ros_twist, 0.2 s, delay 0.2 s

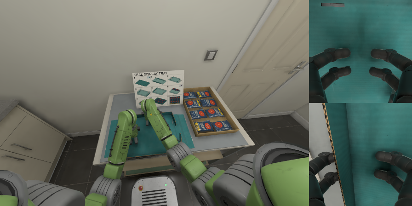R 558 -7 17, 25 1 -97, -97 -1 -25, 48, tips 19 -32 131, 18 32 130, -18 31 130, -18 -33 131. L 407 104 33, 1 0 -100, 100 1 1, 31, tips 18 23 131, 18 -24 131, -18 -24 131, -18 24 130. Base. Camera 107 -8 737, 65 -6 -76, -9 -100 0

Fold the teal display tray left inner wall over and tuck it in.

right_twist: {linear: {x: 0.000, y: 0.000, z: 0.000}, angular: {x: 0.00, y: 0.00, z: 0.00}}
right_gripper: {position: 0.047}
right_thumb: {thumb_x: -0.005, thumb_y: -0.004, thumb_z: 0.001}
right_index: {index_x: 0.000, index_y: 0.000, index_z: 0.000}
right_middle: {middle_x: 0.000, middle_y: 0.000, middle_z: 0.000}
right_ring: {ring_x: 0.000, ring_y: 0.000, ring_z: 0.000}
left_twist: {linear: {x: 0.050, y: 0.055, z: 0.179}, angular: {x: 0.00, y: 0.00, z: 0.00}}
left_gripper: {position: 0.032}
left_thumb: {thumb_x: 0.000, thumb_y: 0.000, thumb_z: 0.000}
left_index: {index_x: 0.000, index_y: 0.000, index_z: 0.000}
left_middle: {middle_x: 0.000, middle_y: 0.000, middle_z: 0.000}
left_ring: {ring_x: 0.000, ring_y: 0.000, ring_z: 0.000}
cmd_vel: {linear: {x: 0.000, y: 0.000}, angular: {z: 0.00}}
